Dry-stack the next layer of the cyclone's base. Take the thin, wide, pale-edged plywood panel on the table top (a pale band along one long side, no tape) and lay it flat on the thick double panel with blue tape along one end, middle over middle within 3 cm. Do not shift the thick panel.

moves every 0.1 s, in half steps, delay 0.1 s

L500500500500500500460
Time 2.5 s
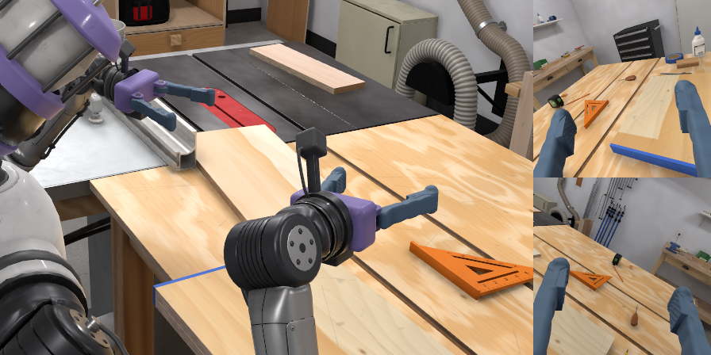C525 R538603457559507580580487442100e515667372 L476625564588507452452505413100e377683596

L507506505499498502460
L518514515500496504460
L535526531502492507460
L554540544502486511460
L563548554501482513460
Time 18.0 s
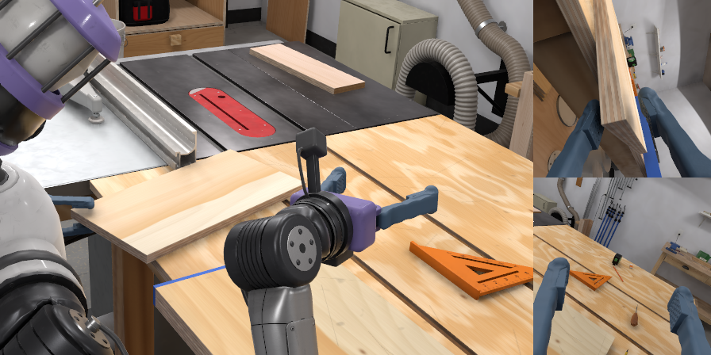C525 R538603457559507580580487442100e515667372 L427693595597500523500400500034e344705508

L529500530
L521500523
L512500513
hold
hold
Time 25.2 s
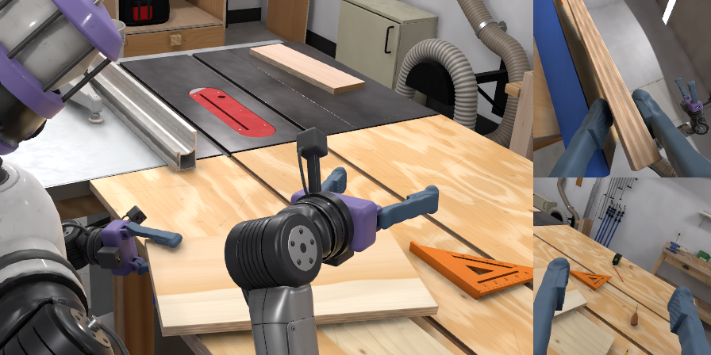C525 R538603457559507580580487442100e515667372 L472679540590480462480402504020e358714519

L501522498506500511500e491500512
L500516500505498508500e495500509
L500510500502498507500e498498506
Le501498503
L500500500500498504500e501498503
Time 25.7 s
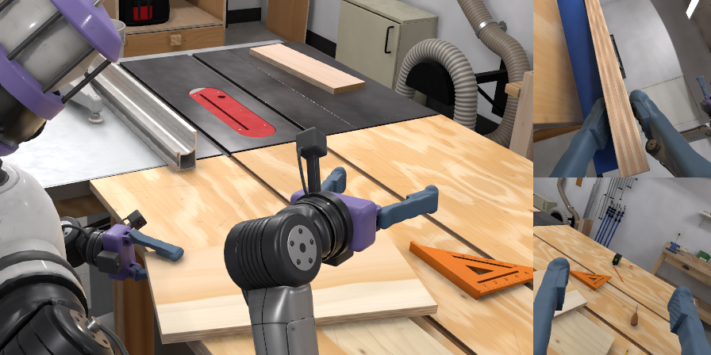C525 R538603457559507580580487442100e515667372 L473684540592491462491400501017e356714523

L500500500502498505500e501500503
L500498500500500504500e504500501
Le502500501
L498498499501500503500
L498498499
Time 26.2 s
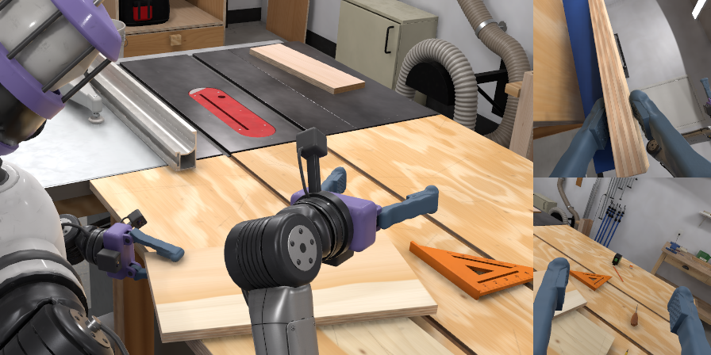C525 R538603457559507580580487442100e515667372 L473684540592495462495400501017e356714523

hold
hold
R495508513497500503460 L499500502499500502529
R488520530494500504460
R477536553490500509460
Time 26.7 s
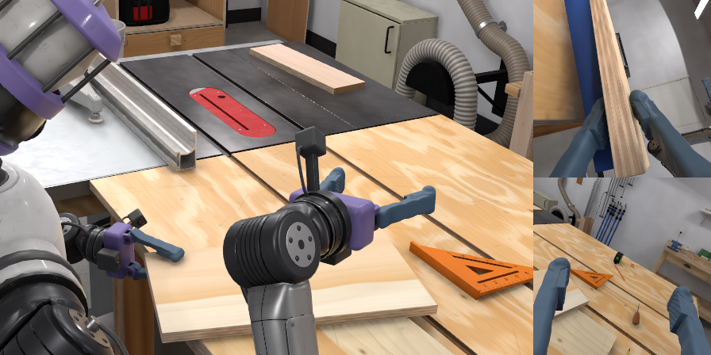C525 R537605460559509580581487442092e515666372 L473684540593496462496400502017e356714523

R470550572487500512460
R468556582486500514460e546478565
R467560586485500516460 L499502502
R467560586483500517480 L498500512500496500500
R465558585483500515500 L495500524500492500500
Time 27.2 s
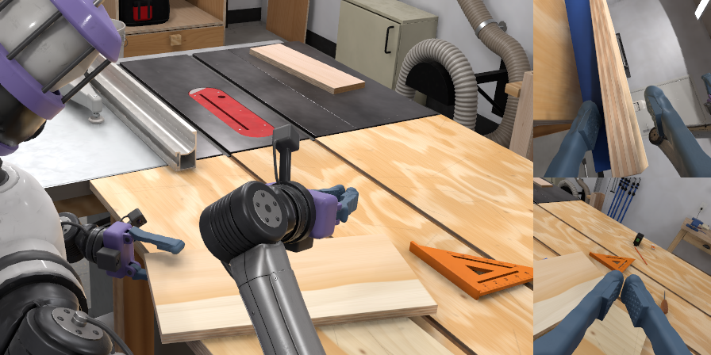C525 R529619480557527577582490443000e525660385 L472684541593496463496400502046e356714524

R465558585483500515500 L493500540500490500500
R465558585483500515500 L492500553500488500500
R464558587483500515500e513488595 L492498555501486498500
R465558585483500515500e510474581 L492496553499486497524
R466558583483500515500e507466571 L494486543498488495500
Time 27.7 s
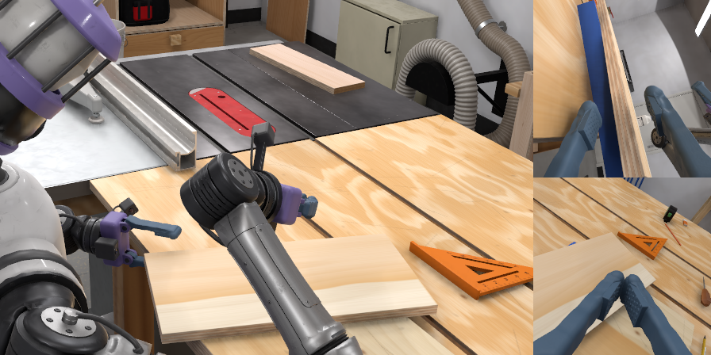C525 R519636505552547571583492444000e532658414 L470683553596495473495400501046e355713525

R466558583485500518500e498474577 L495472530497492490500
R466558583485500518500e495472575 L496460516497496486500
R465558585485500516500e490482576 L500454504497498486500
R467558586485500516500 L500462500498498489500
R465558585485500518500 L500476500497500490500
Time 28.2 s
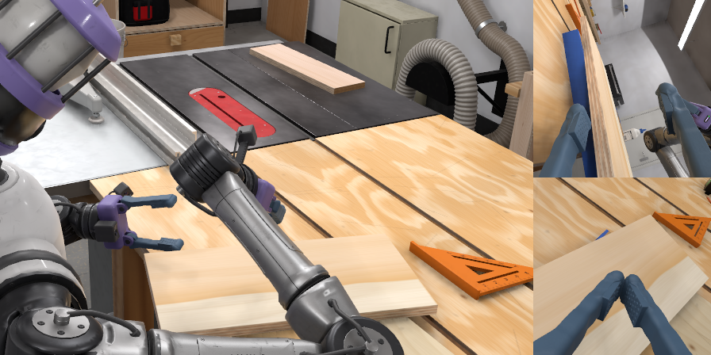C525 R509652528545564562583496444000e531650436 L469674559596485479485401503070e358714525

R466558583485498516500 L500488500
R466556581486498514500 L500496500
R468552578489500513500
R471548575491500512500
R473544571495500509500
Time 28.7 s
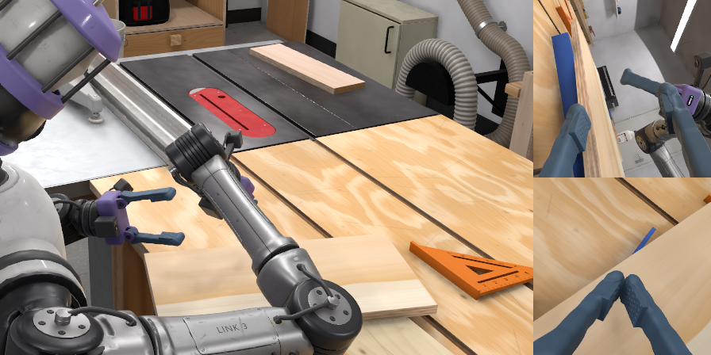C525 R499668551537578551583498444000e521653458 L469672559596481479482402504070e359715525

R475540563497498507500
R481528549498498506500
R488518530
R494508515
hold
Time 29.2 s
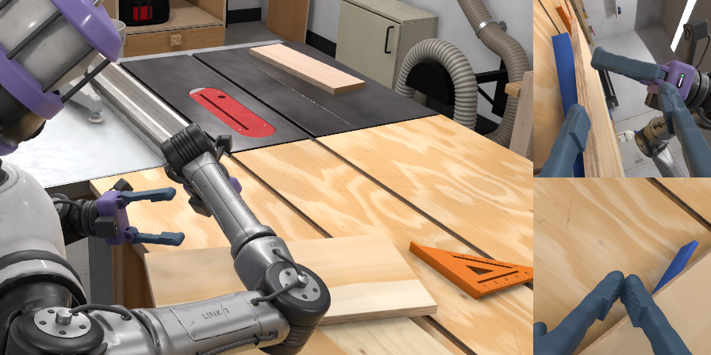C525 R494676564533581548583499444000e512654469 L469672559596481479482402504070e359715525

hold
hold
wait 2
L500502500
hold
hold
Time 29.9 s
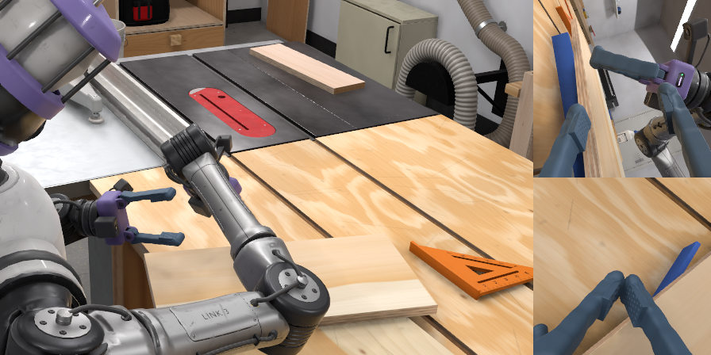C525 R494676564533581549583500444000e512654469 L469672559596481479482402504070e359715525

hold
R500508500
R500518500
R501530498
R502536494
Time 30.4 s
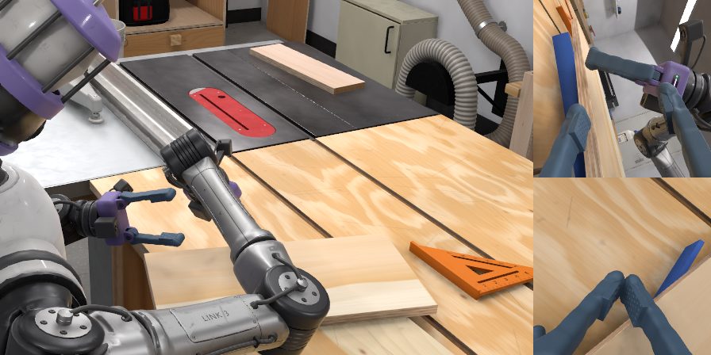C525 R494679564533581549583500444000e512655469 L469672559596481479482402504070e359715525

R503528480
R505514465
R505506453
R505504444
R506504440
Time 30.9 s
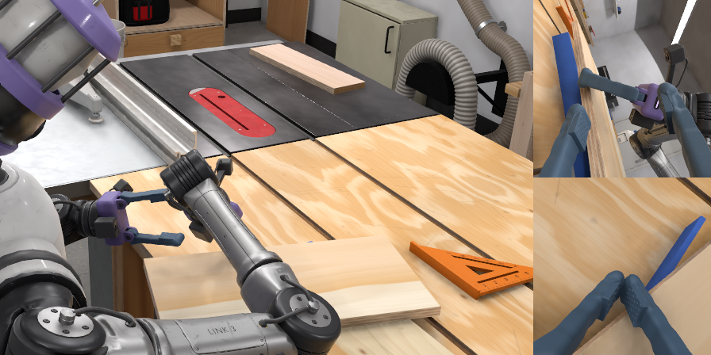C525 R495684556533580550583500445000e516660463 L469672559596481479482402504070e359715525

R504504439
R504504439
R504504439
R504504439
R504504439
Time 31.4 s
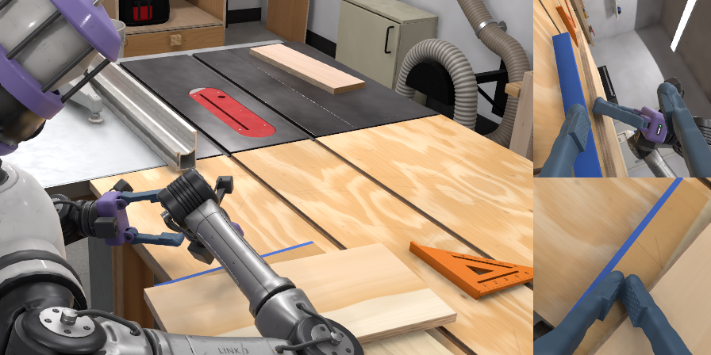C525 R496684539533580550583500445000e522662451 L469672559596481479482402504070e359715525

R504504439
R505504444
R503504458
R503504471
hold
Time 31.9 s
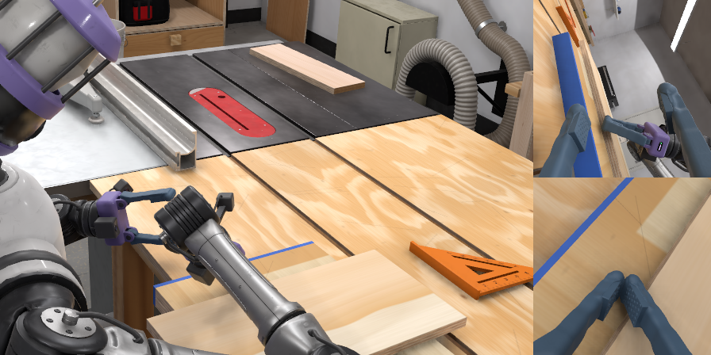C525 R496684525533580550583500445000e526664439 L469672559596481479482402504070e359715525

R502504494
hold
hold
R500494500
R499482502
R496460505e507464516
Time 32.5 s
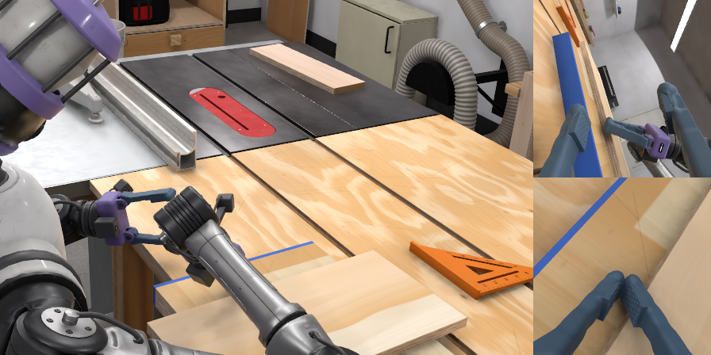C525 R496683525533581549583500444000e526664439 L469672559596481479482402504070e359715525

R496444500503500499540e513446511
R500432483505500498540e514446497
R506424464506500496540e519432477
R508420452508500495540e521426461
R510418446509500493540e520420448
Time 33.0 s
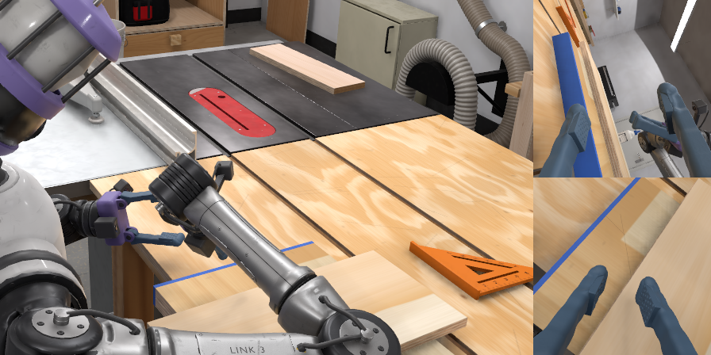C525 R497665520535578552583500444045e530650438 L469672559596481479482402504070e359715524

R510422446509500493540e515432446 Le504502495
R509426450508500495538
R508444462506500496500
R507466477503500497500e502474473
R504484489e502476479
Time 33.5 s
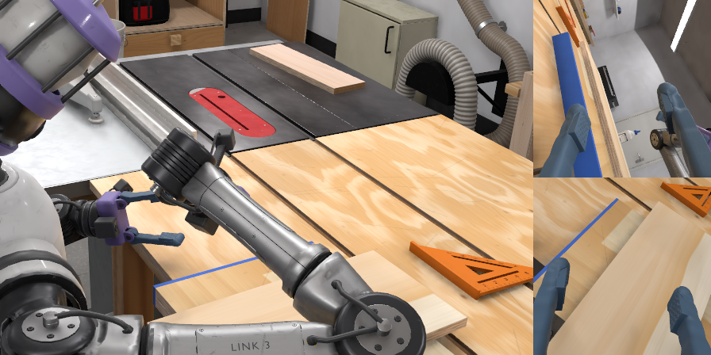C525 R499646507539571558583500444100e534635425 L469672559596481479482402504070e360715524

hold
hold
hold
hold
hold
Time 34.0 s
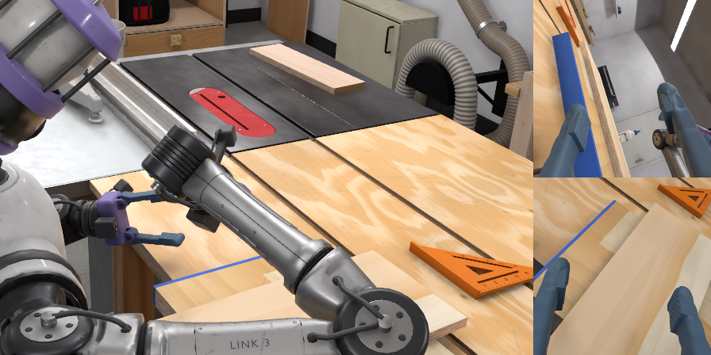C525 R499645506539571559583500444100e534632423 L469672559596481479482402504070e360715524

hold
hold
hold
hold
hold
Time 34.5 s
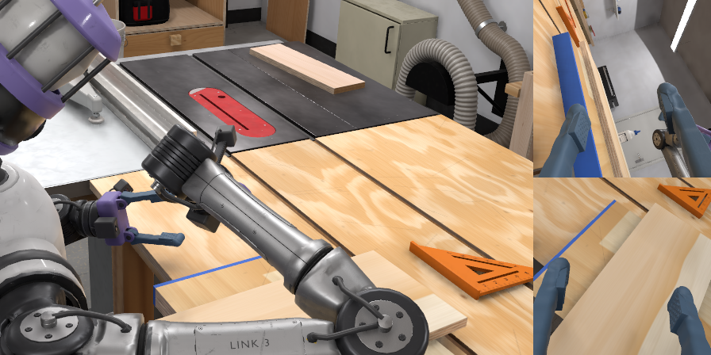C525 R499645506539571559583500444100e534632423 L469672559596481479482402504070e360715524

done
